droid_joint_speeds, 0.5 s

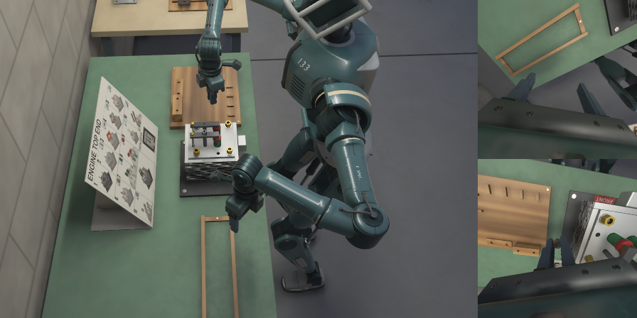R joints 97 34 -101 117 92 -81 -119, 378 -95 169, 0 0 -100, -36 93 0, 13. L joints 120 97 -113 128 -88 97 -9, 300 395 212, 0 -1 -100, -66 -75 0, 82. Torso joints 440. Base. Camera 367 1119 1382, -4 -62 -79, -100 6 1

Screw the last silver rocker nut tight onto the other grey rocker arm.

[0.09, -0.65, 0.22, -0.59, 0.24, -0.20, -1.15, 0.93, 0.01, 0.00, 0.01, 0.00, 0.01, 0.01, 0.00, 0.26, -0.004, 0.000, 0.000, 0.000]
